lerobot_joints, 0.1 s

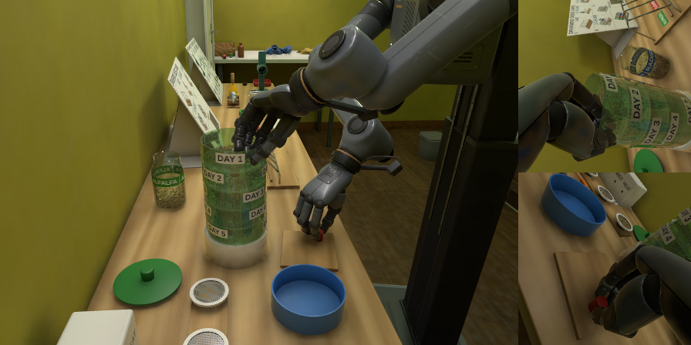R joints 60 -13 -103 77 15 -65 85, 313 319 831, 8 -1 -100, 74 67 5, 10, tips 16 35 123, 25 63 125, 6 60 123, -14 57 121. L joints 48 128 -92 133 28 13 12, 443 401 1030, 48 19 -86, -49 87 -8, 0, tips 17 -39 123, 24 -54 124, 6 -51 124, -13 -54 120. Torso joints 723. Base. Camera 384 983 1273, 8 -90 -43, -100 -9 1
{"right_j1.pos": 59.8, "right_j2.pos": -12.8, "right_j3.pos": -103.1, "right_j4.pos": 76.8, "right_j5.pos": 14.8, "right_j6.pos": -65.3, "right_j7.pos": 85.1, "right_grip.pos": 10, "right_thumb_x.pos": 16.3, "right_thumb_y.pos": 35.0, "right_thumb_z.pos": 122.9, "right_index_x.pos": 24.9, "right_index_y.pos": 62.8, "right_index_z.pos": 124.8, "right_middle_x.pos": 5.6, "right_middle_y.pos": 60.0, "right_middle_z.pos": 123.2, "right_ring_x.pos": -13.5, "right_ring_y.pos": 57.5, "right_ring_z.pos": 120.9, "left_j1.pos": 47.9, "left_j2.pos": 128.0, "left_j3.pos": -91.8, "left_j4.pos": 132.7, "left_j5.pos": 27.8, "left_j6.pos": 12.9, "left_j7.pos": 12.5, "left_grip.pos": 0, "left_thumb_x.pos": 16.9, "left_thumb_y.pos": -39.1, "left_thumb_z.pos": 122.9, "left_index_x.pos": 24.1, "left_index_y.pos": -54.1, "left_index_z.pos": 124.3, "left_middle_x.pos": 5.6, "left_middle_y.pos": -51.4, "left_middle_z.pos": 124.0, "left_ring_x.pos": -13.2, "left_ring_y.pos": -53.5, "left_ring_z.pos": 120.4, "t1.pos": 722.9, "forward.pos": 0.0, "left.pos": 0.0, "turn_left.pos": 0.0}

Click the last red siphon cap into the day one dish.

{"right_j1.pos": 59.9, "right_j2.pos": -12.8, "right_j3.pos": -103.1, "right_j4.pos": 76.7, "right_j5.pos": 14.9, "right_j6.pos": -65.3, "right_j7.pos": 85.1, "right_grip.pos": 0, "right_thumb_x.pos": 18.6, "right_thumb_y.pos": 43.8, "right_thumb_z.pos": 120.0, "right_index_x.pos": 24.0, "right_index_y.pos": 53.2, "right_index_z.pos": 121.8, "right_middle_x.pos": 5.6, "right_middle_y.pos": 60.1, "right_middle_z.pos": 123.1, "right_ring_x.pos": -14.0, "right_ring_y.pos": 57.5, "right_ring_z.pos": 120.8, "left_j1.pos": 48.0, "left_j2.pos": 128.1, "left_j3.pos": -91.9, "left_j4.pos": 132.7, "left_j5.pos": 27.8, "left_j6.pos": 13.0, "left_j7.pos": 12.5, "left_grip.pos": 0, "left_thumb_x.pos": 16.8, "left_thumb_y.pos": -38.8, "left_thumb_z.pos": 122.6, "left_index_x.pos": 24.1, "left_index_y.pos": -55.6, "left_index_z.pos": 124.3, "left_middle_x.pos": 5.6, "left_middle_y.pos": -52.8, "left_middle_z.pos": 123.8, "left_ring_x.pos": -13.1, "left_ring_y.pos": -54.3, "left_ring_z.pos": 120.4, "t1.pos": 722.9, "forward.pos": 0.0, "left.pos": 0.0, "turn_left.pos": 0.0}
